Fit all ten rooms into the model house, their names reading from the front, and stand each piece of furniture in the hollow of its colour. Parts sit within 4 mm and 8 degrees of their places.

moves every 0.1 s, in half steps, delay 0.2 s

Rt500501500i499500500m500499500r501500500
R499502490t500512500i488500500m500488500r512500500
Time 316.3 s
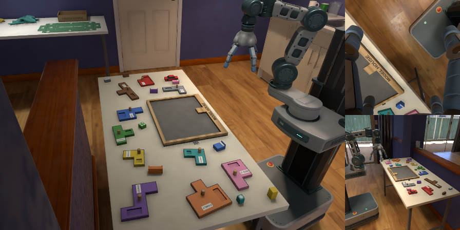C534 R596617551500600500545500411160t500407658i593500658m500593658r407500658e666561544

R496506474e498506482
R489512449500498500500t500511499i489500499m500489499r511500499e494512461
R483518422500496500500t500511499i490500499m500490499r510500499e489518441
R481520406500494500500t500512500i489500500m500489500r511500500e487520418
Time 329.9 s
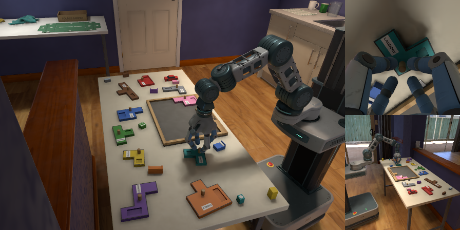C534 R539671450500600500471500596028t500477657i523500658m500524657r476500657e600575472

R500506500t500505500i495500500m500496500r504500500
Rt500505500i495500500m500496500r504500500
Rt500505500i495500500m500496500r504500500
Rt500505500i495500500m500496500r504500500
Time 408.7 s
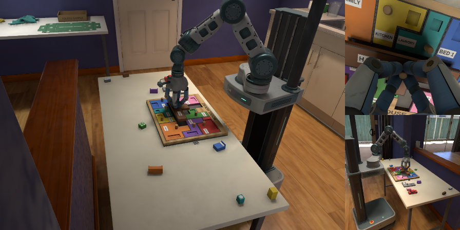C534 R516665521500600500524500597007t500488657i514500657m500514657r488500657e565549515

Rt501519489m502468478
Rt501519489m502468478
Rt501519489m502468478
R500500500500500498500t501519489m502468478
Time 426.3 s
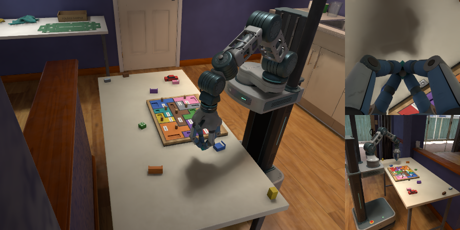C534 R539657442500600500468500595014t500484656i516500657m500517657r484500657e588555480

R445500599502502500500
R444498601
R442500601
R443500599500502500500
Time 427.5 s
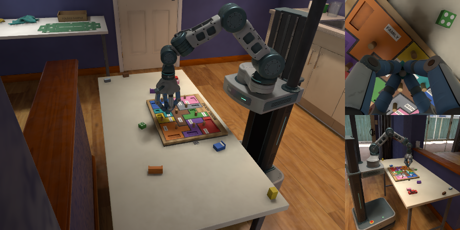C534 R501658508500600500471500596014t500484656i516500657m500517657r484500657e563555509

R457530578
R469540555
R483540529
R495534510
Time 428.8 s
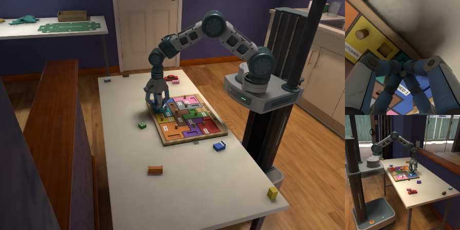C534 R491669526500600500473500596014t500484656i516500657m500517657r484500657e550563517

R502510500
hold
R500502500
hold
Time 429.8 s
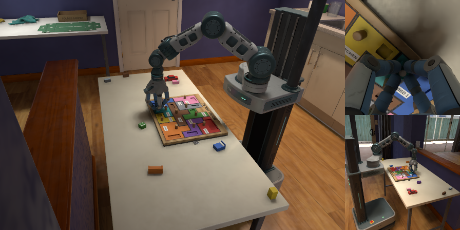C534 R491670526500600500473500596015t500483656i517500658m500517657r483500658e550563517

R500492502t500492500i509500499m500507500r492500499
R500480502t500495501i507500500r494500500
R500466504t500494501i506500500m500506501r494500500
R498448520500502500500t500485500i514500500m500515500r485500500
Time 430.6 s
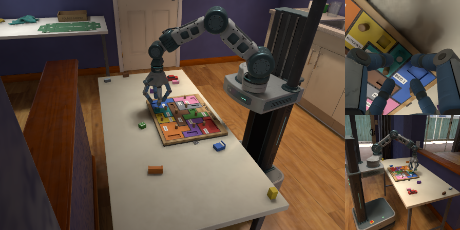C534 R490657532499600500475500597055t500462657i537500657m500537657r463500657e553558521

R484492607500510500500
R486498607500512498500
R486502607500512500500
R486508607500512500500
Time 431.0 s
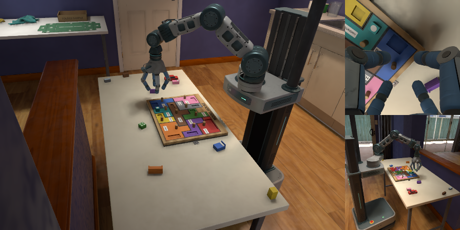C534 R487654554500600500483500599059t500461657i539500657m500539657r461500657e548559532

R486516605500510500500e468532559
R486534591500510500500
R491548573500508500500
R494548546
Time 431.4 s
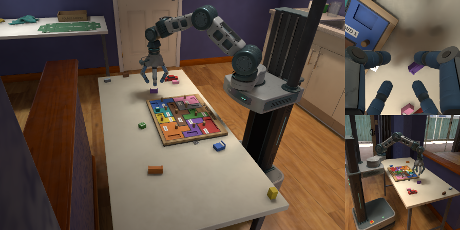C534 R484655574500600500490500599059t500461657i539500657m500539657r461500657e542563542

R498538520502502502500
R498520504
R500506500
hold
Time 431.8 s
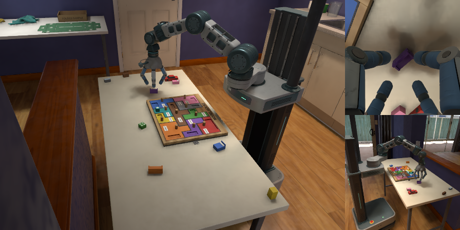C534 R483665585500600500494500600059t500461657i539500657m500539657r461500657e538570550

hold
R500512498
R500524498
R500538500
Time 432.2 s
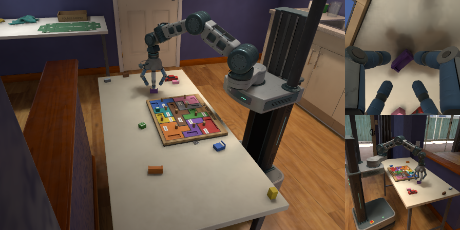C534 R482666585500600500494500600059t500461657i539500657m500539657r461500657e538570550

R500542500
R500538500
R500528500t500504500i495500500m500495500r505500500
R502516500
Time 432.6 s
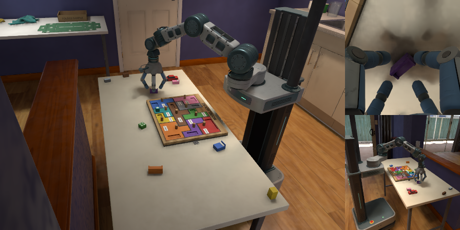C534 R482674585500600500494500600059t500461657i539500657m500539657r461500657e536574551

R500506500t500504500i495500500m500495500
Rt500504500i495500500m500495500r504500500
Rt500504500i495500500m500495500r504500500
Rt500504500i495500500m500495500r504500500
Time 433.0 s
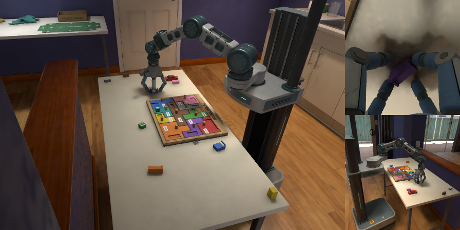C534 R482676585500600500494500600050t500465657i534500657m500534657r465500657e535575551

Rt500504500i499500500m500495500r499500500
Rt500504500i500500499m500495500r499500500
Rt500504500m500495500
Rt500504500m500495500
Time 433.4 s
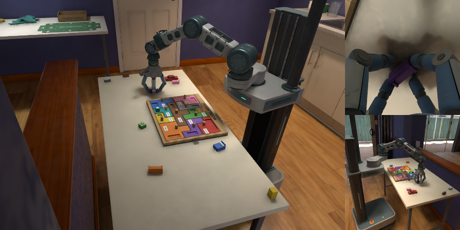C534 R482676585500600500494500600039t500470657i532500658m500528657r466500658e535575551

Rt500504500m500495500
Rt500504500i501500500m500495500
Rt500504500m500495500
Rt500504500m500495500
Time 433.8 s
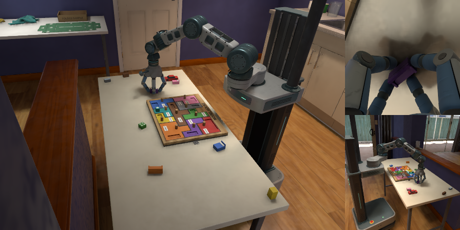C534 R482676585500600500494500600029t500475657i532500657m500523657r466500658e535575551

Rt500504500m500495500
Rt500504500m500495500
Rt500502499i497500499m500496498r505500499
Rt500505497i491500497m500491495r511500497
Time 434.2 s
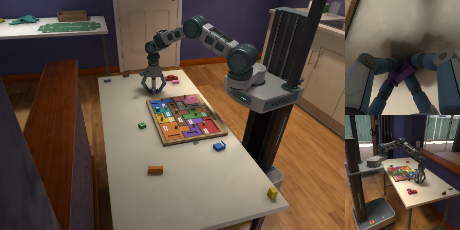C534 R482676585500600500494500600019t500479658i533500657m500517658r466500658e535575551

Rt500509495i485500495m500485491r516500494
R500498500
R500484500
R502466500
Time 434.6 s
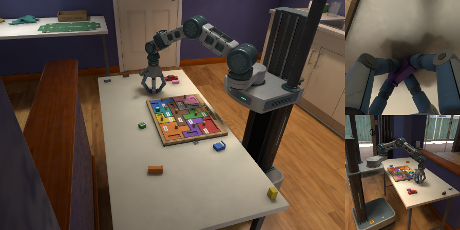C534 R482676585500600500494500600017t500480657i530500657m500516657r469500657e535575551

R505442494e519472486
R510424483e524466478
R520428454
R533444429500498498500
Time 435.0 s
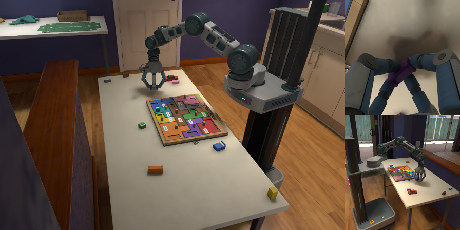C534 R483665583499600500494500600017t500480657i530500657m500516657r469500657e539569548

R542468412500496498500
R545484406500494500500
R547496402500494500500
R547498402500494498500
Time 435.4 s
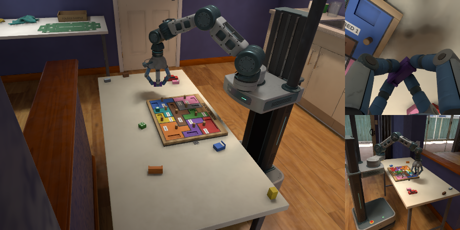C534 R492657566499600500491500600017t500480657i530500657m500516657r469500657e549559536

R547500404498494498500
R547500404498494498500e549482452
R547500404500494498500e551484450
R547500402500492500500e551480452
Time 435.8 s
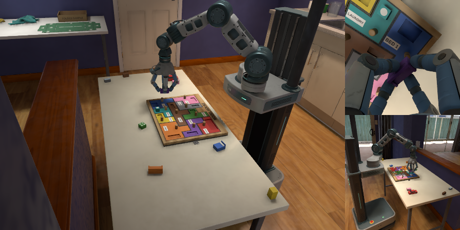C534 R502657545500600500487500599017t500480657i530500657m500516657r469500657e560554525

R545500402500492500500e544484456
R545500404498494500500
R547498404498494500500
R547500404500494498500
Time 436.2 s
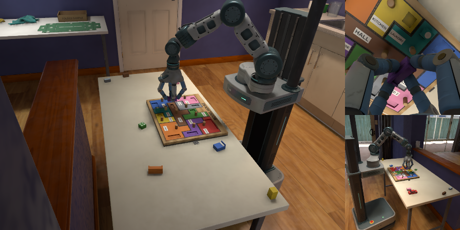C534 R512657525499600500482500598017t500480657i530500657m500516657r469500657e570550516

R547500402500494498500
R547500402500492500500
R547502404498492500500
R545506404498494500500e533500465
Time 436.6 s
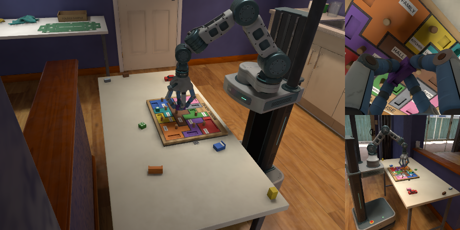C534 R522657504500600500477500597017t500480657i530500657m500516657r469500657e579547507

R543514406500496500500e526510462
R542526414500496498500e515514465
R530542440e498522474
R515554469e484524480
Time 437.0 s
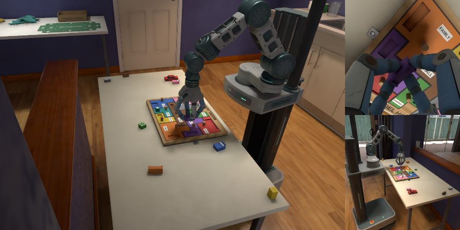C534 R532660484500600500474500597017t500480657i530500657m500516657r469500657e585548499

R505548488
R500534498
R500518502
R500506502
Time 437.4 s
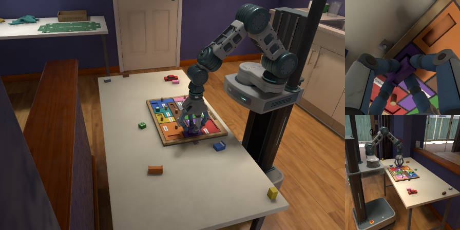C534 R534669480501600500474500596017t500480657i530500657m500516657r469500657e582552496

hold
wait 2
R498500500500500502500
R498504500
R500506500
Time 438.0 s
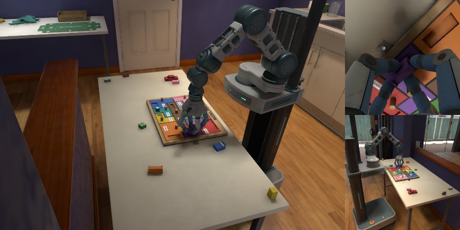C534 R534671480500600500474500596017t500480657i530500657m500516657r469500657e581553496

R500508500
R500508500
R500508500
R500506500
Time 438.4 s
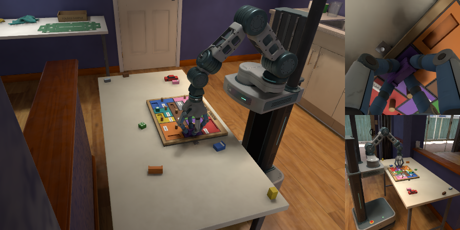C534 R533672480500600500474500596017t500480657i530500657m500516657r469500657e580554496

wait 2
Rt500504498i493500498m500493497r507500498
R500500500t500499500i501500500m500500501r500500501
R500498500t500498500i502500500m500502500r498500500
R500498500t500496500i504500500m500504500r496500500
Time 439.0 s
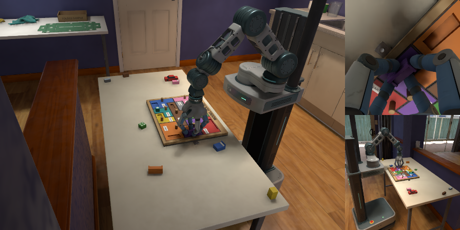C534 R533673480500600500474500596017t500480657i531500657m500516657r468500657e580554496

R500496500t500486500i510500500m500517499r490500499
R500492500t500481500i516500500m500524499r484500499
R500480500i510500500m500519500r490500500
R500464500t500497500i499500500m500506500r501500500
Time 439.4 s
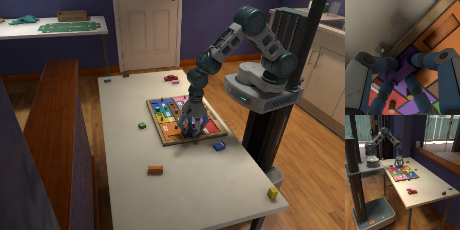C534 R533672480500600500474500596030t500474657i536500657m500522657r464500657e580554496

R500440502i492500500r509500500
R500424502m500498500
R500432500
R500452500
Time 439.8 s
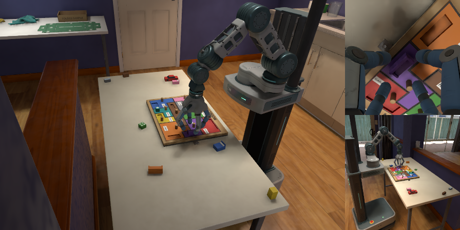C534 R533662480499600500474500596056t500463657i540500657m500538657r460500657e586548498

R500476500
hold
hold
hold
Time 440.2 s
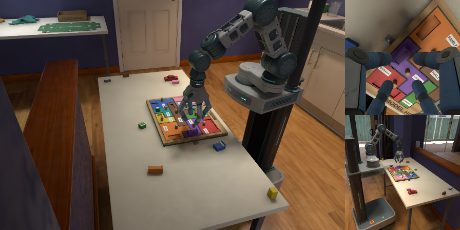C534 R534654480499600500473500596055t500463657i537500657m500537657r463500657e589545499

R500500498
R505500492500498500500
R512498479500496500500
R523498466500496500500e509494487
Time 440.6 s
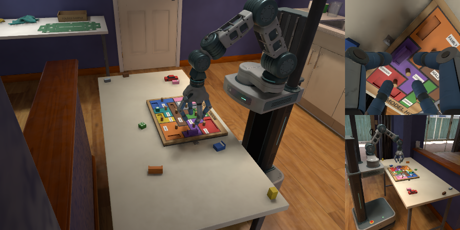C534 R534654480500600500473500596055t500463657i537500657m500537657r463500657e589545499

R534498455500494500500e512484483
R541498450500492500500e510482481
R547498448500492500500e514480483
R555498451500492500500e515480487
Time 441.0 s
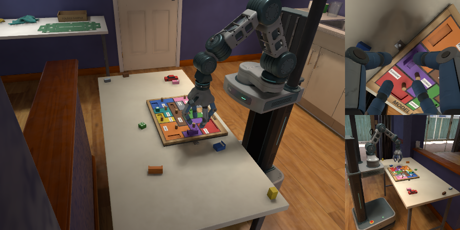C534 R540653471500600500469500595055t500463657i537500657m500537657r463500657e591543495

R558498459500490500500e517480494
R557500467500490498500e514482499
R554502477498492498500e512484503
R547502486498492498500e509486507
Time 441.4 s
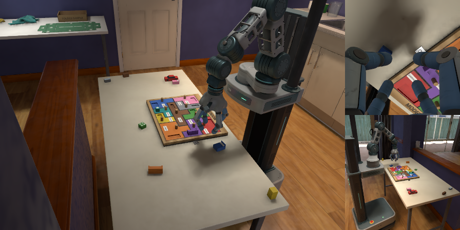C534 R552653462499600501463499593055t500463657i537500657m500537657r463500657e595539493

R539502492500492500500e507490509
R530502497e505494509
R518502500500498498500
R508500501
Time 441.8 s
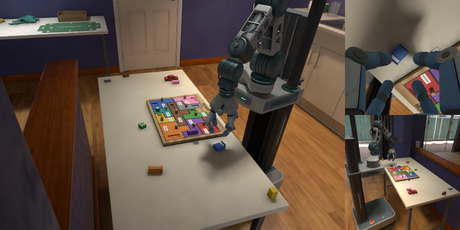C534 R561654460499600500458499591055t500463657i537500657m500537657r463500657e597536495

hold
R500500500
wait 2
R500508500
R500518500
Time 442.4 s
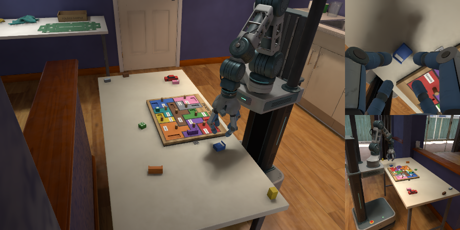C534 R562654460500600500458500591055t500463657i537500657m500537657r463500657e597536495

R500534500
R500548500
R500546500
R500534500498498502500
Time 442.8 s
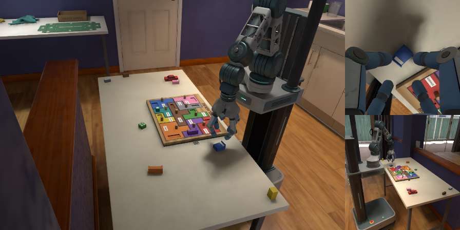C534 R562659460500600500458500591055t500463657i537500657m500537657r463500657e595537493

R500520500
hold
hold
hold
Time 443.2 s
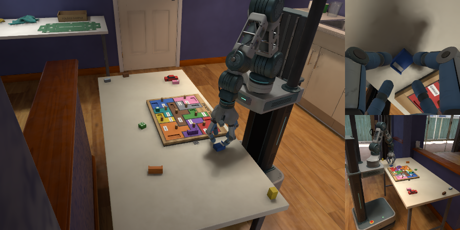C534 R562666460500600500457500590055t500463657i537500657m500537657r463500657e590540488

R500510500
R500522500
R500534500
R500540500500498500500
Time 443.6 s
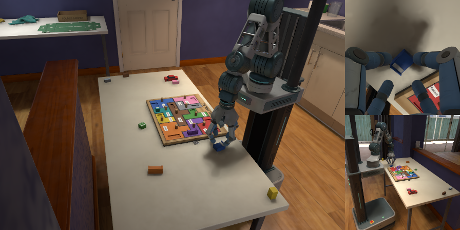C534 R562668460500600500457500590055t500463657i537500657m500537657r463500657e589541487

R500536500
R500526500t500504500i496500500m500496500r504500500
R500514502
Rt500504500i496500500m500496500
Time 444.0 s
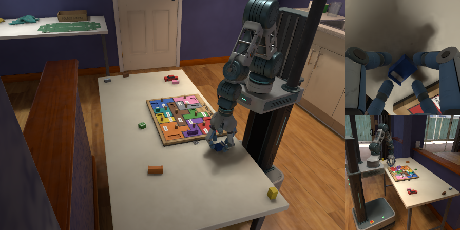C534 R562675459500600500456500590054t500464657i536500657m500537657r464500657e584545482

Rt500504500i496500500m500496500r504500500
R500500500t500504500i496500500m500496500
Rt500504500i496500500m500496500r503500500
Rt500504500i496500500m500496500r503500500
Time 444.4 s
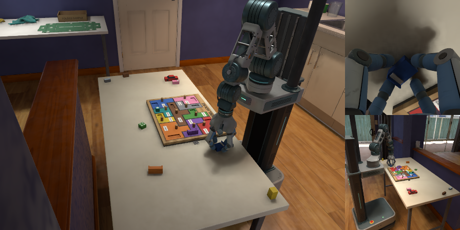C534 R562676460500600500456500590043t500470657i531500657m500532657r469500657e584545482

Rt500504500i501500500m500496500r499500500
Rt500504500m500496500
Rt500504500i501500500m500496500r499500500
Rt500504500m500496500
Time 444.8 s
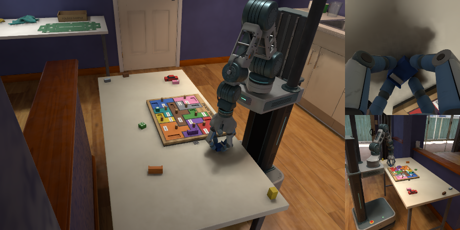C534 R562676460500600500456500590033t500475657i531500657m500527657r468500657e584545482

Rt500504500m500496500
Rt500501499i497500499m500497499r503500499
R500498500t500505497i491500497m500491496r509500497
R500484500t500508496i485500495m500485493r514500495
R500464502t500509496i486500495m500485493r514500495
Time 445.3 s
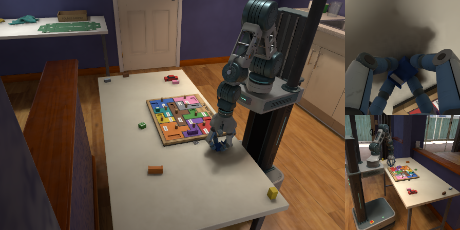C534 R562676460500600500456500590029t500477657i530500657m500525658r469500657e584545482

R495438508r513500495
R484420519500502500500
R462428541500510500500
R440450565502522498500
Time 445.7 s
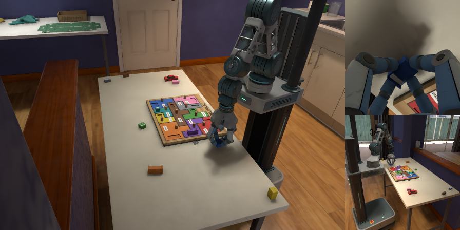C534 R561666461499600499456500590027t500478656i529500657m500524657r471500656e590539490

R426472580502538498500
R422486581500550500500
R424496583500558500500
R424500583500560500500
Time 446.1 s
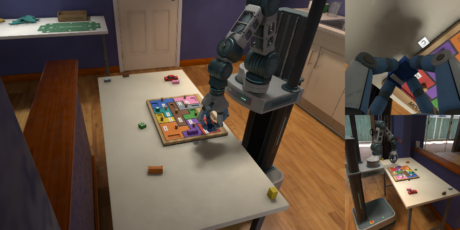C534 R549657474500600500476500597027t500478656i529500657m500524657r471500656e587536500

R424500583500558500500
R424500583500558500500
R424500583502558500500
R424500583502558500500
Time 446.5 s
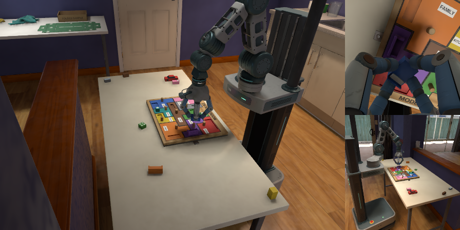C534 R532656492500600499518501598027t500478656i529500657m500524657r471500656e576537506

R424500583500558500500
R424500583500558500500
R424500583500558500500
R424500581502556502500
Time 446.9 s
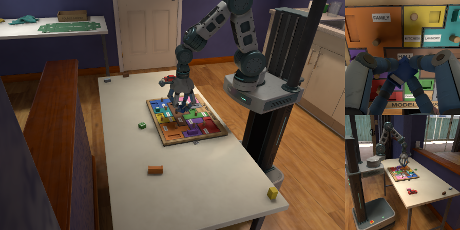C534 R516656509500600499558500581027t500478656i529500657m500524657r471500656e564539514

R424500581502556502500
R424504581500556500500
R426514582500550500500
R431524576500538502500
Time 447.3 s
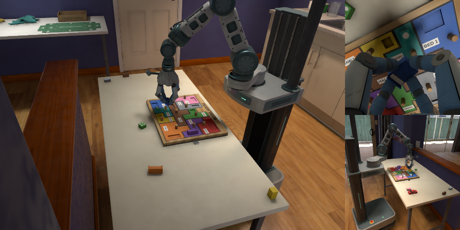C534 R502656525500600500584500555027t500478656i529500657m500524657r471500656e555542520

R451540554500520502500
R471554529
R489552511502500502500
R498536502
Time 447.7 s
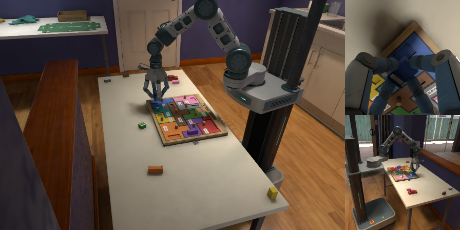C534 R487663540501600499596500529027t500478656i529500657m500524657r471500656e538551531

R502518500
hold
hold
hold
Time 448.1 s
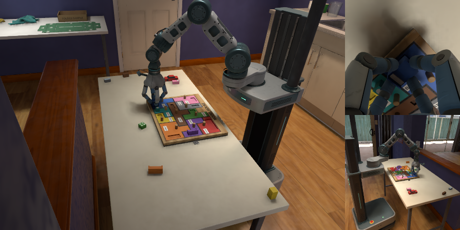C534 R486670541500600500596500529027t500478656i529500657m500524657r471500656e536553531

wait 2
R500504500
R500510500498502498500
R500512500
R500512500
